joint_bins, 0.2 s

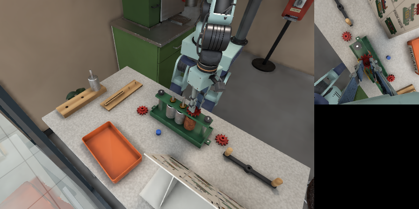R joints -19 21 3 121 -2 37 131, 405 150 177, 1 0 -100, 95 -31 0, 23. Torso joints 437. Base. Camera 857 280 671, -55 -38 -75, -60 80 2

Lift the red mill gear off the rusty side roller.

128 119 128 126 129 139 127 2 128 128 128 128
